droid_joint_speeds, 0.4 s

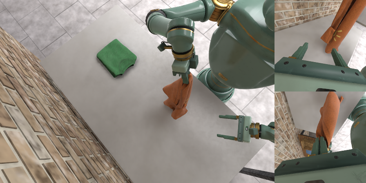R joints 102 27 -49 93 154 -136 10, 451 -87 1306, 10 43 -90, -89 -36 -27, 3. L joints 41 75 -48 139 76 -35 16, 409 155 1072, 50 -73 -47, -82 -57 1, 80. Torso joints 364. Base. Camera 729 3 1979, -16 -26 -95, -74 67 -6

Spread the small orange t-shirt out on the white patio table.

[0.20, -0.03, -0.26, -0.02, -0.10, -0.02, -0.41, 0.95, -0.01, 0.00, 0.00, 0.00, -0.01, 0.00, 0.00, 0.28, 0.002, 0.000, 0.000, 0.000]
